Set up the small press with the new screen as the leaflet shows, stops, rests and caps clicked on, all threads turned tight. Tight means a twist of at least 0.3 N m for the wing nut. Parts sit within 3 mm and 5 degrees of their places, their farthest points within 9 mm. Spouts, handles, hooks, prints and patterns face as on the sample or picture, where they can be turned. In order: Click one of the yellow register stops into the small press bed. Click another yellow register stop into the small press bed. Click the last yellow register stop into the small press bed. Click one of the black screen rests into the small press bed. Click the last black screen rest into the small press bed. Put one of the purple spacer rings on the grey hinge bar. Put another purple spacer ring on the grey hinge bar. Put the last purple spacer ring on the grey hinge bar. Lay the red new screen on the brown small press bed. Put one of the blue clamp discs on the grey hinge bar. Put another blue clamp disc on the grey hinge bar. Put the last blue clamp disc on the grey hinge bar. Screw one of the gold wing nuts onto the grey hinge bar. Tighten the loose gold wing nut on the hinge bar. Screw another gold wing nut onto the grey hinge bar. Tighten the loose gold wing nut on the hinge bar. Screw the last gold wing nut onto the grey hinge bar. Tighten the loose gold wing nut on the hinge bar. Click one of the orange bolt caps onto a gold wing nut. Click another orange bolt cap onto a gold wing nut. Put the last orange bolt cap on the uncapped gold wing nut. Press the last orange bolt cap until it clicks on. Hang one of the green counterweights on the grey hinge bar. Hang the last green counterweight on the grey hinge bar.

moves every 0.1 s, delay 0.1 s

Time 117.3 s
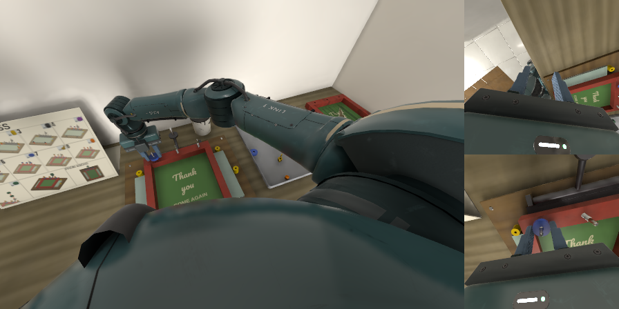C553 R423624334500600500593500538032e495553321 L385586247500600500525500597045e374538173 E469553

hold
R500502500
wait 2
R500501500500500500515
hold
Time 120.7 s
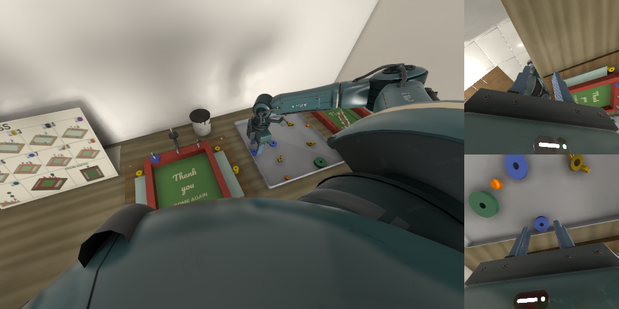C553 R524634354500600500534500406047e587549326 L385586247500600500525500597045e374538173 E469553

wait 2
R498502499
R496505498
R497507498
R499508500e495501503
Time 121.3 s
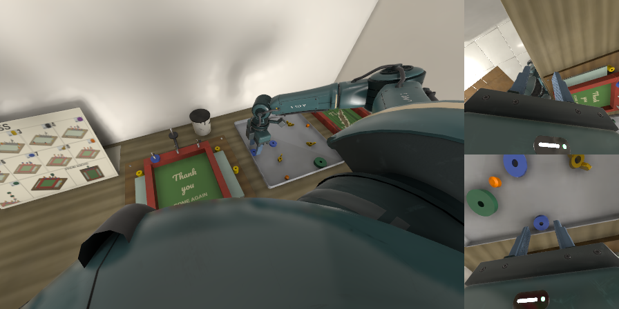C553 R522636353500600500534500406047e586550326 L385586247500600500525500597045e374538173 E469553

R500509500e497500502
R500509500
R500511500
R500511500
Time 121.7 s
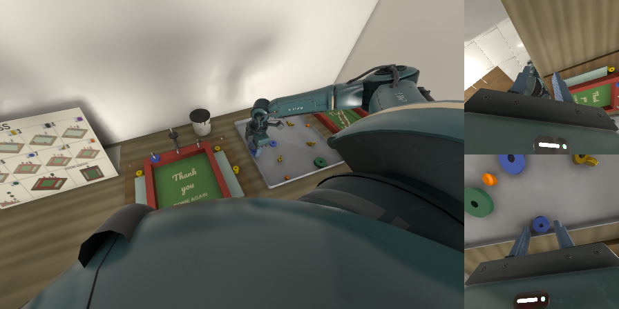C553 R522639353500600500534500406047e584550327 L385586247500600500525500597045e374538173 E469553

R500507500
hold
hold
hold
R500500500500500500460
